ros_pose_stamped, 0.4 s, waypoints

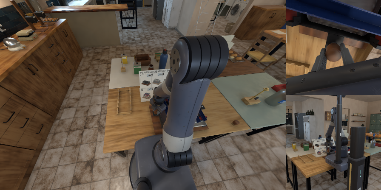R 348 -6 145, 0 -1 -100, -84 -54 0, 34. Base. Head -8 52. Camera 15 143 793, 61 -9 -79, -14 -99 0
pose: {position: {x: 0.3476, y: -0.0065, z: 0.1446}, orientation: {x: 0.877, y: -0.480, z: 0.002, w: 0.002}}
gripper: {position: 0.0342}
base: {forward: 0.0000, left: 0.0000, turn_left: 0.000}
head: {pan: -0.139, tilt: 0.908}

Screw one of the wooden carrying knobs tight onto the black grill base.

pose: {position: {x: 0.3468, y: -0.0052, z: 0.1433}, orientation: {x: 0.553, y: -0.833, z: -0.001, w: -0.001}}
gripper: {position: 0.0004}
base: {forward: -0.0001, left: 0.0000, turn_left: 0.000}
head: {pan: -0.139, tilt: 0.910}
